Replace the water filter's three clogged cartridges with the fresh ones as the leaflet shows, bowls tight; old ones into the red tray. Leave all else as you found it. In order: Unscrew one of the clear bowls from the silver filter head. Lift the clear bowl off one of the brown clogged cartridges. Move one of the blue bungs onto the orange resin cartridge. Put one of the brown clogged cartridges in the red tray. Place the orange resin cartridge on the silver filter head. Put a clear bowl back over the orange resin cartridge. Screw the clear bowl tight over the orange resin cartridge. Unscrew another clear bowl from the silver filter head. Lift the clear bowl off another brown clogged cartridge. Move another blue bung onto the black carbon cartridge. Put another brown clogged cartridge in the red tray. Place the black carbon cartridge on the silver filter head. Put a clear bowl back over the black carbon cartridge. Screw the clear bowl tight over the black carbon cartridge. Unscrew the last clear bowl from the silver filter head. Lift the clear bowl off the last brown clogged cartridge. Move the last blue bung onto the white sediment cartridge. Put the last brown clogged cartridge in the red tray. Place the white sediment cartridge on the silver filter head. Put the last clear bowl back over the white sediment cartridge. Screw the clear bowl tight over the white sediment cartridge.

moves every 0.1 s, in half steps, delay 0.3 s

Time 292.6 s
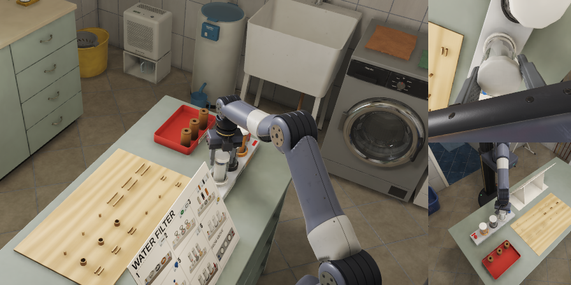C539 R535769545500600500600500493055e569677475

R502500496500612500500
R501500498500610500500
R501500498500610500500
R501500498500610500500
R501500498500610500500
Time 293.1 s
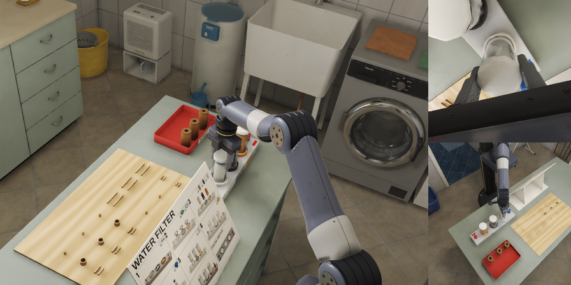C539 R535770545500600500554500416055e569677475

R501500498500610500500
R501500498500610500500
R501500498500608500500
R501500498500580500500
R501498498500552500514
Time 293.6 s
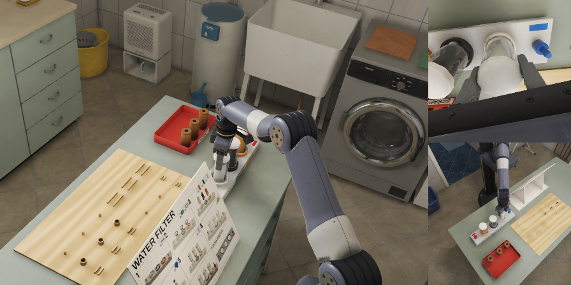C539 R535770545500600500455500411055e568677475

R501498498500526500509
hold
R501498498
R501498498500492500500
R501498498500454500500
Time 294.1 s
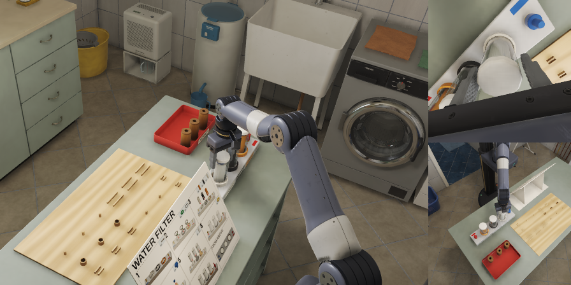C539 R535770545500600500421500439064e568677475

R501498498500412500500
R501498498500392500500
R501498498500390500500
R501498498500388500500
R503498499500390500500
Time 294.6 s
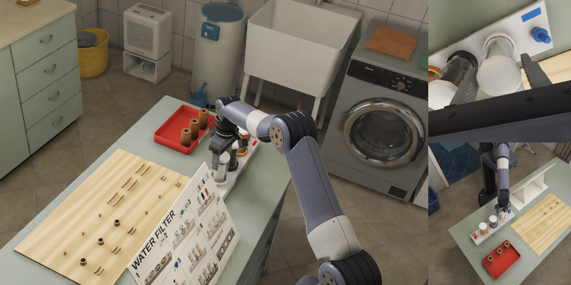C539 R535770545500600500464500407064e568677475

R503498499500388500500
R501498498500390500500
R501498498500390500500
R501500498500390500500
R501500498500388500500
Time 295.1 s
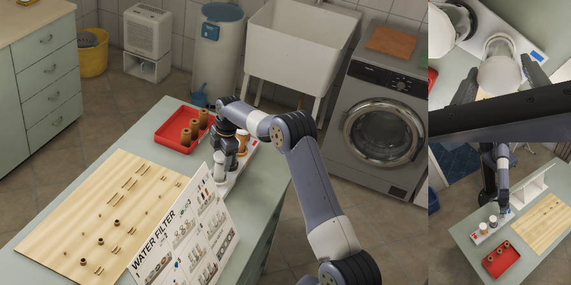C539 R535770545500600500570500429064e568677475

R501498498500390500500
R501498498500390500500
R503498499500390500500
R503498499500388500500
R501498498500390500500
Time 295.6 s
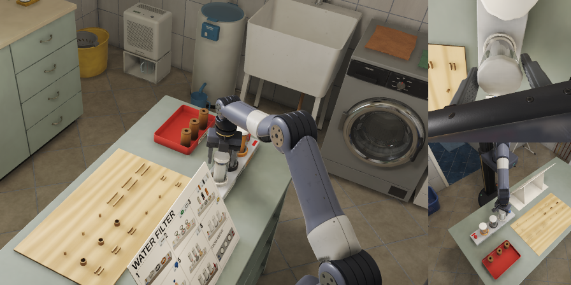C539 R535770545500600500597500525064e568677475

R501498498500390500500
R501498498500390500500
R501498498500388500500
R501498498501388498500
R501498498501388498500
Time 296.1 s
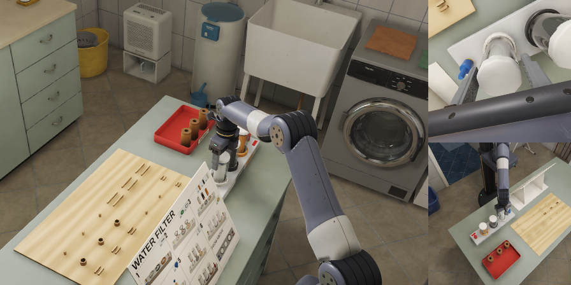C539 R535770545500600500538500593064e569677475

R501498498500390500500
R501500498500390500500
R503498499500394500500
R502498496500418500500
R501498498500448500500
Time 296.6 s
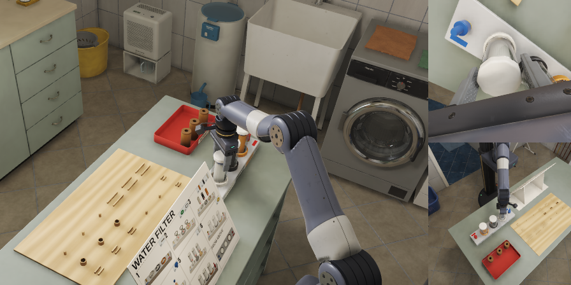C539 R535770545500600500439500579064e568677475

R501498498500476500500
hold
hold
R501498498502500501460
R501498498502500501460
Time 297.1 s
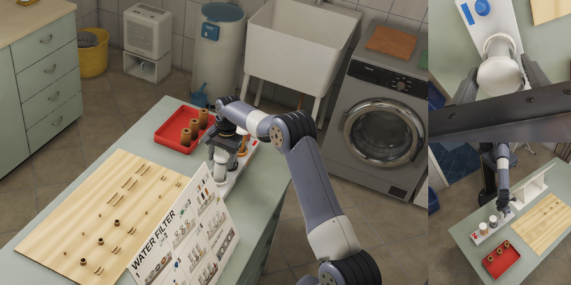C539 R535770545500600500411501546064e568677475

R501498498500500500460
R501498498500500500460
R503498499500500500490
R503498499500500500490
R501498498500500500490
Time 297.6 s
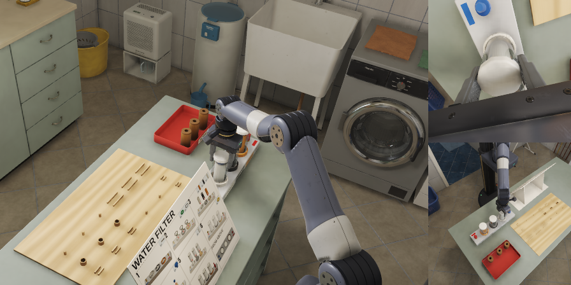C539 R535770545500600500411500546055e568677475

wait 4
R503500499500546500500
R503500499500592500500
R503500499500610500500
R501500498499612502500
R501500498499612502500
R501500498500610500500
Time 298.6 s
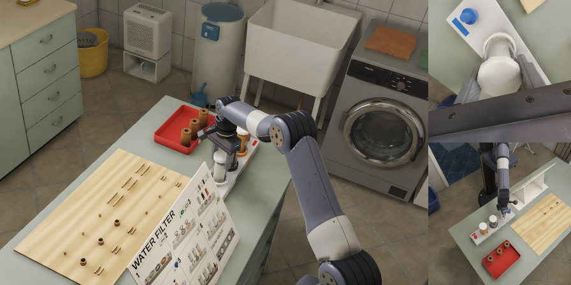C539 R535770545500600500447500585055e568677475

R501500498500610500500
R503500497500610500500
R503500497502610501500
R502500496502612501500
R502500496502612501500
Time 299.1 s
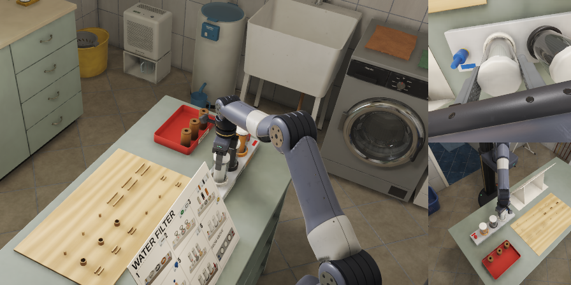C539 R535770545500600500547500588055e568677475

R502500496502612501500
R502500496502610501500
R502500496500610500500
R502500496500610500500
R502500496500610500500
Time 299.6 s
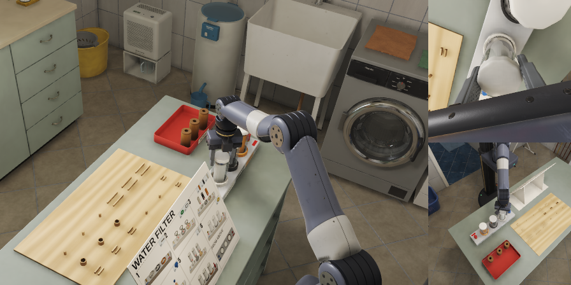C539 R535770545500600500600500504055e568677475

R502500496500612500500
R502500496500612500500
R501500498500610500500
R499500497500610500500
R499500497500612500500
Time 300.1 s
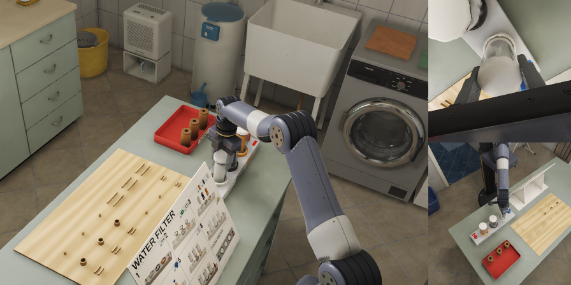C539 R535770545500600500554500416055e569677475

R499500497500610500500
R501500498500610500500
R501500498500606500500
R501500498500582500500
R501500498500552500514
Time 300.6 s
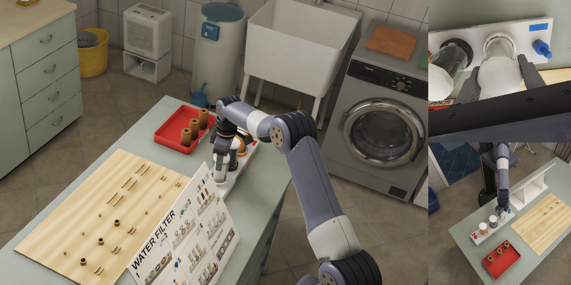C539 R535770545500600500446500416055e569677475

R501500498500524500509
R501498498500508500500
hold
R501498498500492500500
R501498498500456500500
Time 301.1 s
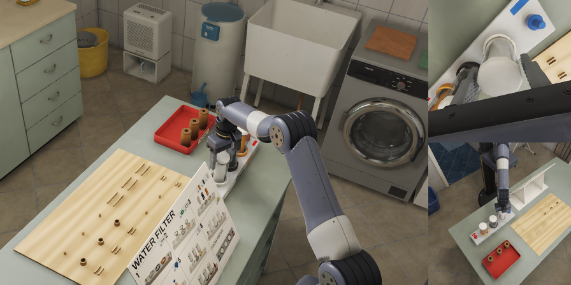C539 R535770545500600500421500439064e568677475

R501498498500418500500
R501498498500400500500
R501498498500396500500
R501498498500396500500
R503498499500396500500
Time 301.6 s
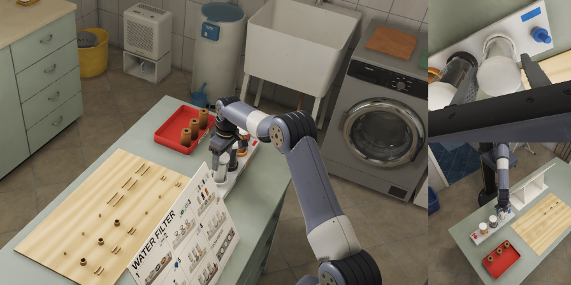C539 R535770545500600500462500408064e568677475

R503498499500396500500
R501498498500396500500
R501498498500396500500
R501498498500398500500
R501498498500398500500
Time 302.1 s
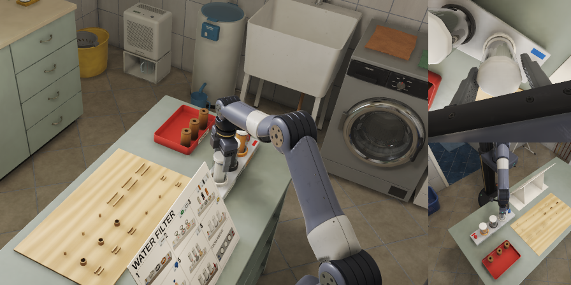C539 R535770545501600500556500417064e568677475

R501500498500396500500
R501500498500396500500
R501498498500394500500
R501498498500394500500
R503498499500394500500
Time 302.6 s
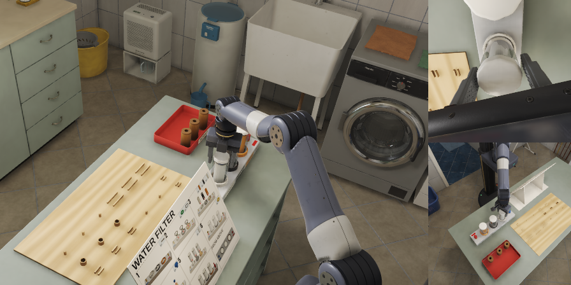C539 R535771545500600500600500499064e568677475

R503498499500396500500
R501498498500396500500
R501498498500394500500
R501498498500396500500
R501498498500398500500
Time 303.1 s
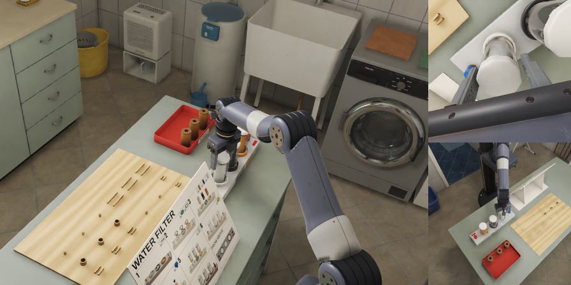C539 R535770545500600500556500583064e568677475

R501498498500396500500
R501498498500396500500
R503498499500396500500
R503498499500396500500
R501500498502398501500
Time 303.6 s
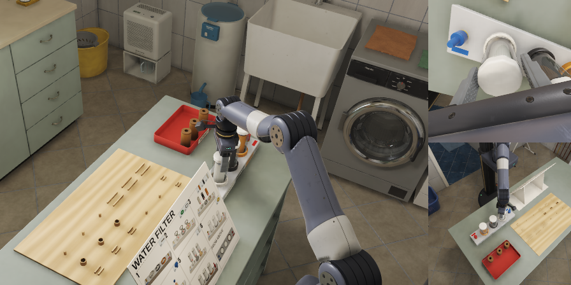C539 R535770545500600500462500593064e568677475

R501500498502396501500
R501498498500398500500
R501496498500424500500
R501498498500450500500
R501498498500474500500
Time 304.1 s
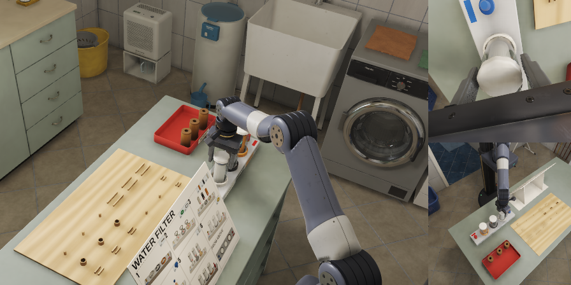C539 R535770545500600500402500521064e568677475

hold
hold
R501498498502502501460
R501498498502502501460
R501498498500500500460
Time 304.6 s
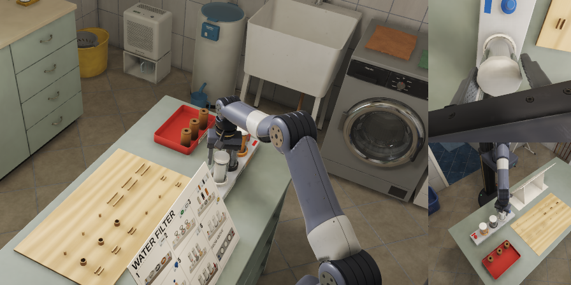C539 R535770545500600500400500497064e568678475

R501498498500500500460
R501498498500500500490
R501498498500500500490
R501498498500500500490
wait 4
R501498498500546500500
R501498498500590500500
R501500498500608500500
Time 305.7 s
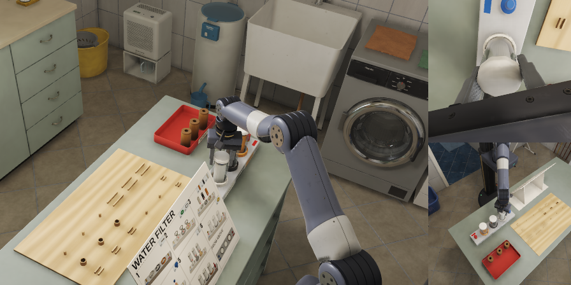C539 R535770545500600500400500497055e568677475

R501500498500606500500
R501500498500606500500
R501500498500608500500
R501500498500608500500
R501500498500608500500
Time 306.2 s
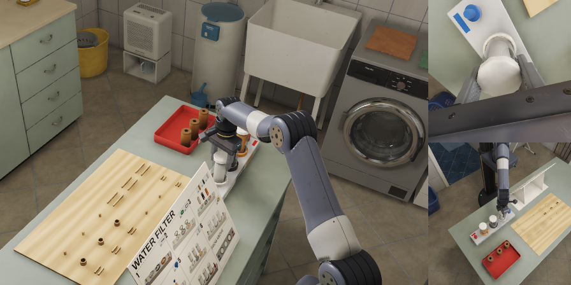C539 R535770545500600500439500579055e568677475

R501500498500608500500
R501500498500608500500
R502500496500608500500
R502500496500610500500
R502500496500608500500
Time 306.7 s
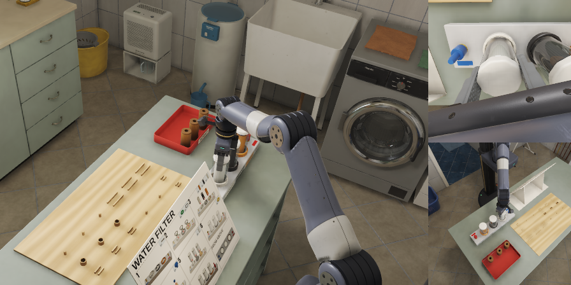C539 R535771545500600500535500594055e568678475

R502500496500608500500
R502500496500608500500
R502500496500608500500
R502500496500610500500
R502500496500608500500
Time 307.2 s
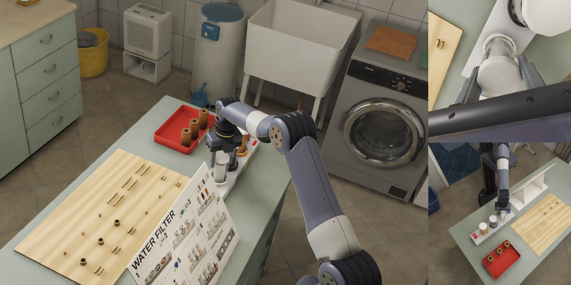C539 R535771545500600500598500520055e568678475

R501500498500608500500
R501500498500606500500
R501500498500608500500
R501500498500608500500
R501500498500596500500
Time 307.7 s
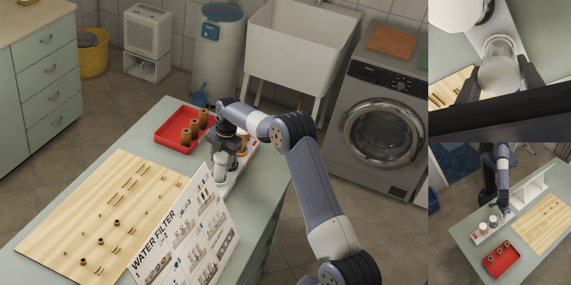C539 R535771545500600500568500427055e568678475

R501500498500582500500
R501500498500570500500
R501500498500556500500
R501500498500546500500
R501500498500534500500
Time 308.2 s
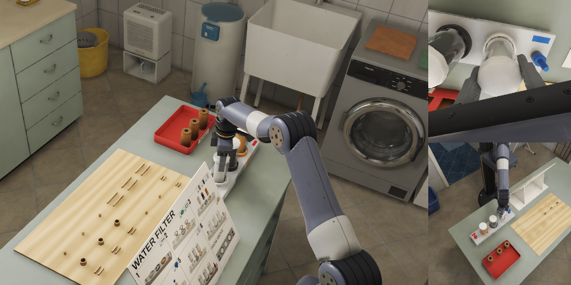C539 R535771545500600500490500400055e568678475

R501500498500522500500
hold
hold
R501500498500508500523
hold
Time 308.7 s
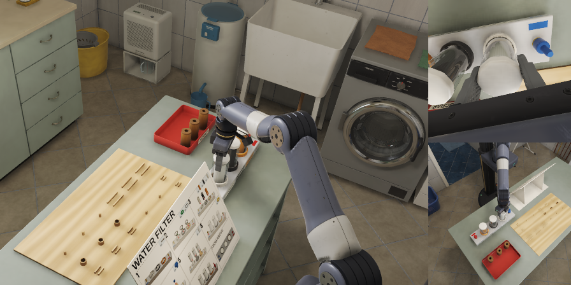C539 R535771545500600500469500405055e568678475

hold
hold
hold
R501498498
hold
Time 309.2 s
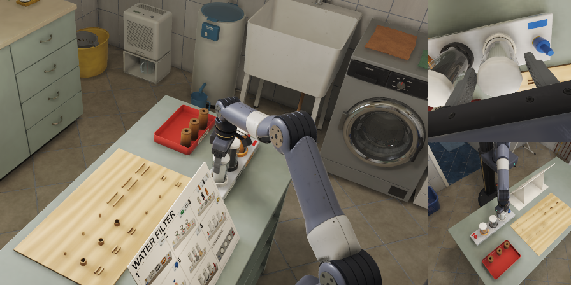C539 R535771545500600500466500406078e568678475

hold
R501484498
R501466498
R501444498
R503430495500500500532
R511418481
R519416463
